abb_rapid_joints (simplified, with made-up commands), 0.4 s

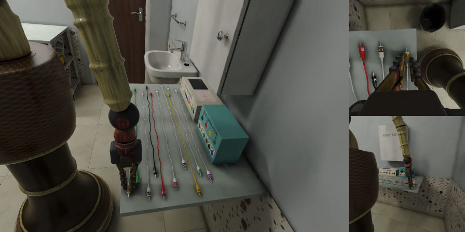R joints 54 27 68 70 -32 12 86, 300 -419 25, -4 -13 -99, -95 32 0, 11. Torso joints 381. Base. Camera 207 -769 604, 46 66 -60, 86 -50 11
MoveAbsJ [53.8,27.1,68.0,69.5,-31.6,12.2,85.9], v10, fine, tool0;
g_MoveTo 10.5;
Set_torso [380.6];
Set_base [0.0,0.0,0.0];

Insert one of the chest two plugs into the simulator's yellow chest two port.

MoveAbsJ [46.2,23.7,59.7,79.1,-26.0,12.9,71.2], v300, fine, tool0;
g_MoveTo 0.0;
